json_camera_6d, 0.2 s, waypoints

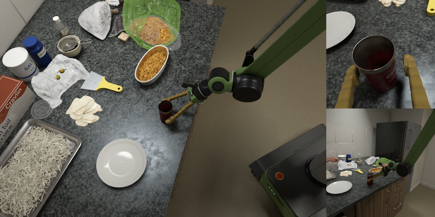R 16 12 1102, -72 44 53, -16 -86 49, 80. Camera 1025, -7 -49 -87
{"arm": {"position": [0.016, 0.012, 1.102], "rotation": [-0.675, -0.270, -0.687, -0.158, -0.856, 0.492], "gripper": 0.080}}

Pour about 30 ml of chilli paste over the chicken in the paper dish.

{"arm": {"position": [0.016, 0.012, 1.102], "rotation": [-0.675, -0.270, -0.686, -0.159, -0.855, 0.493], "gripper": 0.042}}
